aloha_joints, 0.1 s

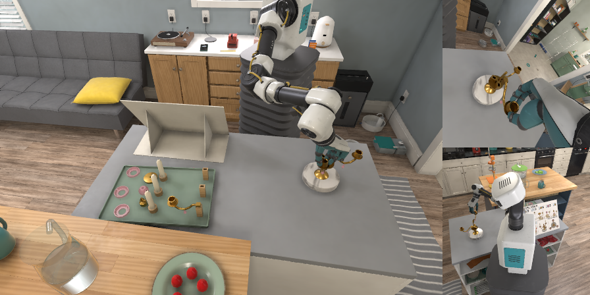R joints 28 60 70 88 -97 -74, 423 -546 200, 2 -3 -100, 47 88 -2, 19, tips 16 29 124, 25 63 126, 6 63 125, -10 43 56, -22 42 51. Torso joints 462. Base. Camera 512 -1199 798, -46 58 -68, 80 60 -3
[0.493, 1.047, 1.222, 1.535, -1.686, -1.284, 0.20, 0.016, 0.029, 0.124, 0.025, 0.063, 0.126, 0.006, 0.063, 0.125, -0.010, 0.043, 0.056, -0.022, 0.042, 0.051, 0.462, 0.000, 0.000, 0.000]

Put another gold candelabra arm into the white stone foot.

[0.466, 1.045, 1.259, 1.526, -1.681, -1.339, 0.04, 0.017, 0.045, 0.119, 0.023, 0.052, 0.122, 0.006, 0.057, 0.123, -0.011, 0.043, 0.055, -0.021, 0.041, 0.051, 0.462, 0.000, 0.000, 0.000]
